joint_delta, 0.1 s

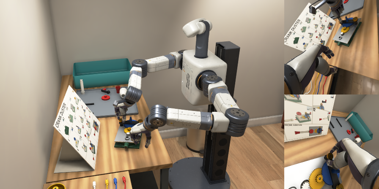R joints 91 -15 -93 62 66 -115 133, 549 105 84, 1 0 -100, 48 -88 1, 16, tips 14 25 124, 16 67 125, 7 45 63, -10 43 56, -22 42 51. L joints 82 85 -74 99 113 -67 -39, 489 411 132, 0 0 -100, -64 77 0, 40, tips 15 -20 124, 23 -75 125, 6 -75 125, -10 -41 65, -22 -39 59. Torso joints 608. Base. Camera 677 1453 926, -16 -88 -45, -98 20 -2

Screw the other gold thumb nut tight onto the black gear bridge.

R507532493568479540433503t501498500i500501500m500500501r500500501l500500500 L500500500500500500501501t500500500i500500500m500500500r500500500l500500499 B500500500
